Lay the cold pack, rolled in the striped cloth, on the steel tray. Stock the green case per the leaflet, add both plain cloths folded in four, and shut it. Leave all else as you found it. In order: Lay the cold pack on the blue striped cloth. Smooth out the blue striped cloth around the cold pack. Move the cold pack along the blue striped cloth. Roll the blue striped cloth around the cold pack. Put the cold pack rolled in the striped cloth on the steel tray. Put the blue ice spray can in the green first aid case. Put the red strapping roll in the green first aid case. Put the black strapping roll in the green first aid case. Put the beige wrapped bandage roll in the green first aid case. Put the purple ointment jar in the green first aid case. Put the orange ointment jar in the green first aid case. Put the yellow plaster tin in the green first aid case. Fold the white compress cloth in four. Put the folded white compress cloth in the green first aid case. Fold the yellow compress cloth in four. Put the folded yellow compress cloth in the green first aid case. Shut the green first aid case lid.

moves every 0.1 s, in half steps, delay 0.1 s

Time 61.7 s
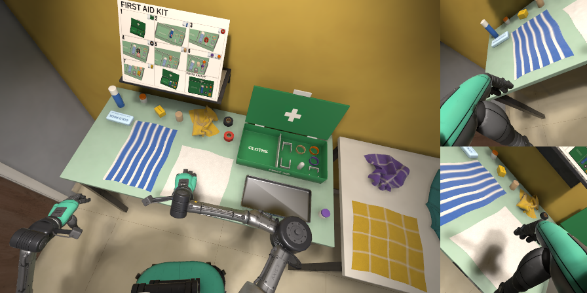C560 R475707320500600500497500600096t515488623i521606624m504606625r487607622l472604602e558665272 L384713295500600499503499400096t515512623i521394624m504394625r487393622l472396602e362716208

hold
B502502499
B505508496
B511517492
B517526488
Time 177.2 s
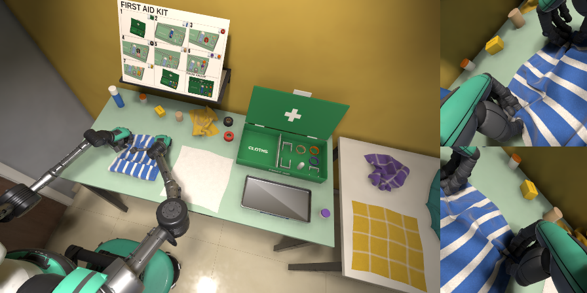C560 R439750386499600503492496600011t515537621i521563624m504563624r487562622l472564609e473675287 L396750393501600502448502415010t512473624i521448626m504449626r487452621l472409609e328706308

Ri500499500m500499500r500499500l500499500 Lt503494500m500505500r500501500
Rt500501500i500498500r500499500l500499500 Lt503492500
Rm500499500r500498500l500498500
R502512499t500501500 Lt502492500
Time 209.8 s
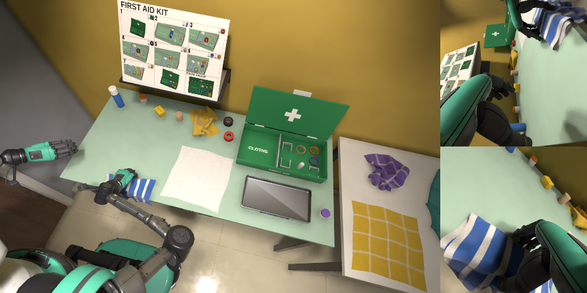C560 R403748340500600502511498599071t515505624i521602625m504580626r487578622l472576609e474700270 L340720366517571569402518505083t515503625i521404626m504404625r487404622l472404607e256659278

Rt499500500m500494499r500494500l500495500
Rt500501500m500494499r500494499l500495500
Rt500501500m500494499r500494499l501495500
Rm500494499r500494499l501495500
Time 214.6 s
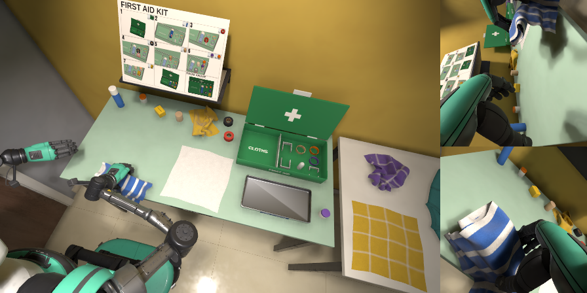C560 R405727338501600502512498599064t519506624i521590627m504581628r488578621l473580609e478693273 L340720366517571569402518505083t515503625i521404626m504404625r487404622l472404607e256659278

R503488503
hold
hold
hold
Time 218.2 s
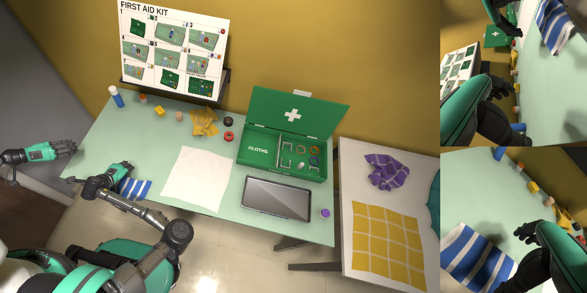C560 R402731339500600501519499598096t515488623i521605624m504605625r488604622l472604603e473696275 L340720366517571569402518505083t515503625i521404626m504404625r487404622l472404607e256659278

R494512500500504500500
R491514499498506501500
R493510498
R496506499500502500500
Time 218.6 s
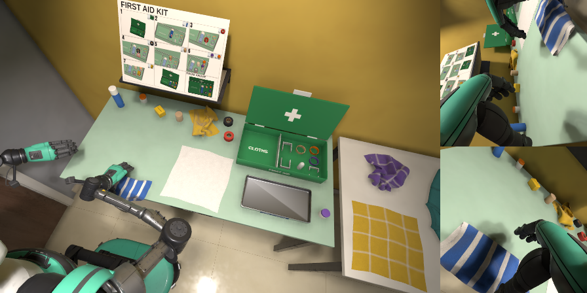C560 R400734338500600500523500597096t515488623i521606624m504607625r488606622l472605602e471697276 L340720366517571569402518505083t515503625i521404626m504404625r487404622l472404607e256659278

R498504501
hold
hold
hold
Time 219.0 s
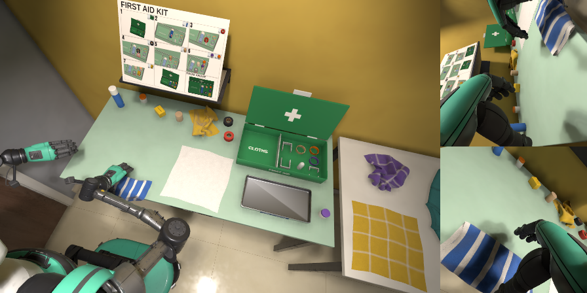C560 R400735338500600500523500597096t515488623i521606624m504607625r488606622l472605602e471697276 L340720366517571569402518505083t515503625i521404626m504404625r487404622l472404607e256659278

R500504500
R500510500
R499522498
R497530499501502502500
R498534501
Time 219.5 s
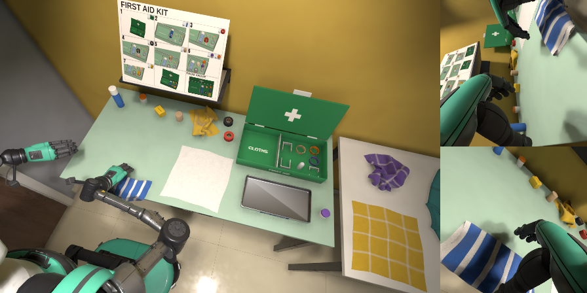C560 R400738338500600500523500597096t515487623i521606624m504607625r488607622l472605602e470698275 L340720366517571569402518505083t515503625i521404626m504404625r487404622l472404607e256659278

R500534500
R501534502
R501532504
R501524504498500501500
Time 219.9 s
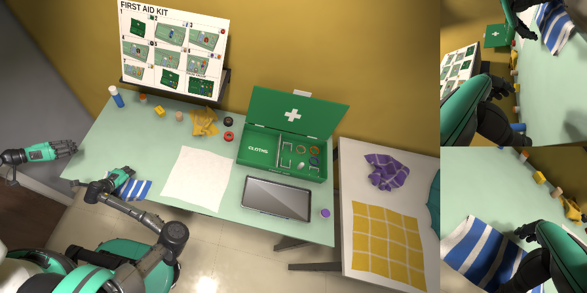C560 R400745339500600500524500597096t515487623i521606624m504607625r488607622l472605602e470701273 L340720366517571569402518505083t515503625i521404626m504404625r487404622l472404607e256659278

R501514504
R501506502500500500500
hold
hold
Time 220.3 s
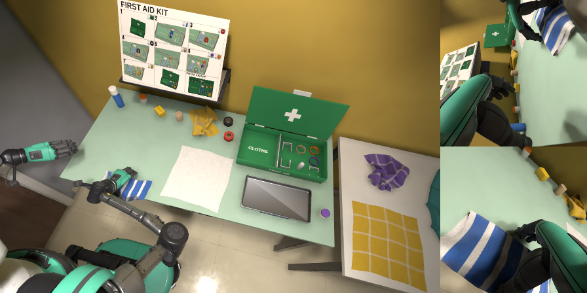C560 R400748339500600500524500597096t515487623i521606624m504607625r488607622l472605602e469701273 L340720366517571569402518505083t515503625i521404626m504404625r487404622l472404607e256659278

hold
Rt500510502i500495502m500495500r500495500l500496502
hold
Rt500508501r500495500
Rt500504500i500495500m500495500r500495500
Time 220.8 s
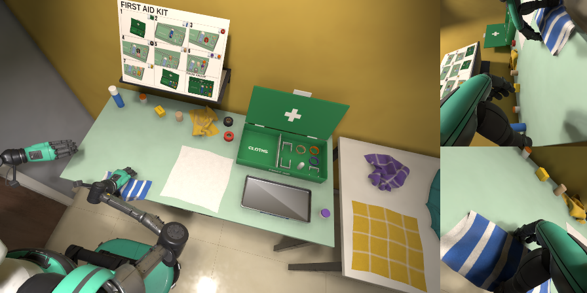C560 R400748339500600500524500597091t515496625i521602625m504602625r488602622l472601604e469701273 L340720366517571569402518505083t515503625i521404626m504404625r487404622l472404607e256659278

Rt500503500r500495500
Rt500504500i500497500m500495500r500495500l500503499
Rt500504500i500496500m500495500r500495500l500504498
Rt500504500i500496500m500495500r500495500
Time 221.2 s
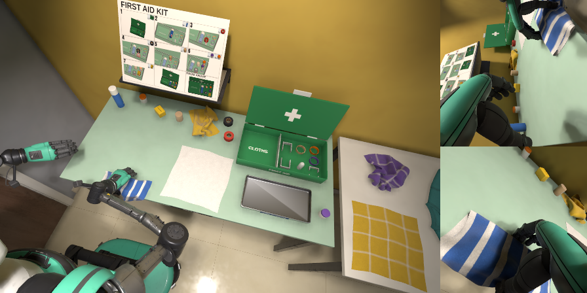C560 R400748339500600500524500597082t515500625i521597626m504597625r488596622l472602603e469701273 L340720366517571569402518505083t515503625i521404626m504404625r487404622l472404607e256659278

Rt500504500m500495500r500495500
Rt500504500i500497500m500495500r500495500
Rt500504500i500496500m500495500r500495500
Rt500504500m500495500r500495500
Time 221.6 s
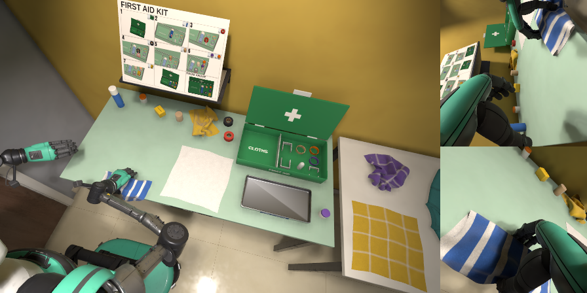C560 R400748339500600500524500597072t515504625i521592626m504591625r488590621l472605602e469701273 L340720366517571569402518505083t515503625i521404626m504404625r487404622l472404607e256659278

Rt500504500i500496500m500495500r500495500
Rt500504500i500496500m500495500r500495500
Rm500495500r500495500
Rt500503500i500496500m500495500r500495500
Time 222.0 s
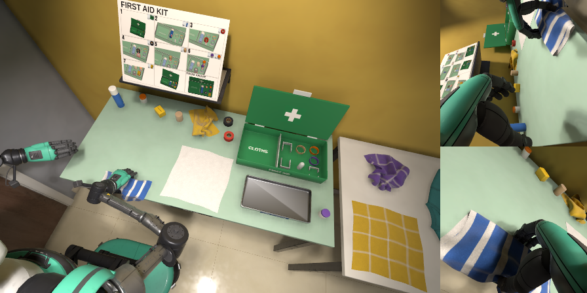C560 R400748339500600500524500597062t515508625i521587626m504585625r488584622l472605602e469701273 L340720366517571569402518505083t515503625i521404626m504404625r487404622l472404607e256659278

Rt500503500i500496500m500495500r500495500
Ri500496500m500495500r500495500
Ri500496500m500495500r500495500
Rt500499500i500496500m500494500r500495500
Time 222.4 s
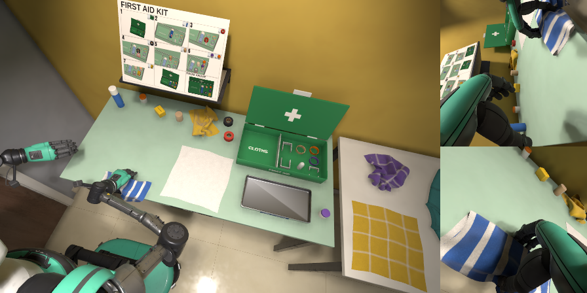C560 R400748339499600500524500597060t515507625i520583626m504582626r488580622l472605602e469701273 L340720366517571569402518505083t515503625i521404626m504404625r487404622l472404607e256659278

Ri501496500r500495500
Ri501495500m500494499r500495500
Rt499501500i500495500m500494499r500495500
Rt499501500i500495500m500494499r500494500
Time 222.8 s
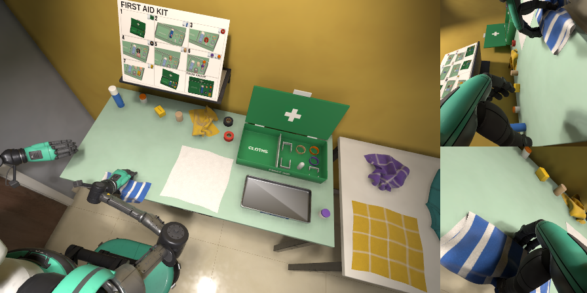C560 R400748339499600500524500597060t516504624i521580626m504578626r488577622l472605602e469701273 L340720366517571569402518505083t515503625i521404626m504404625r487404622l472404607e256659278

Ri500494500m500494500r500494500
Rt500502500i500494499m500494499r500494499
Ri500494499m500494499r500493499
Rt500503500i500493499m500494499
